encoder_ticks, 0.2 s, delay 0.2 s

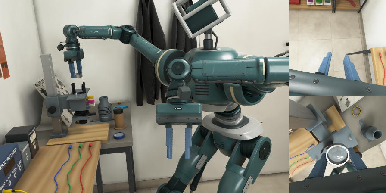R joints -22 125 24 76 -59 96 -129, 433 -491 317, 0 -1 -100, -76 -65 1, 54. L joints 124 59 -114 108 -102 90 -90, 497 354 238, 36 35 -87, 70 -71 0, 32. Torso joints 262. Base. Camera 884 834 562, -51 -81 -27, -83 55 -7
1803,3471,2320,2910,1377,3139,579,54,3464,2716,750,3280,892,3077,1026,32,262,0,0,2048

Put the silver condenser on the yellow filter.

1776,3492,2347,2919,1406,3129,551,45,3464,2716,750,3280,892,3077,1026,32,262,0,0,2048
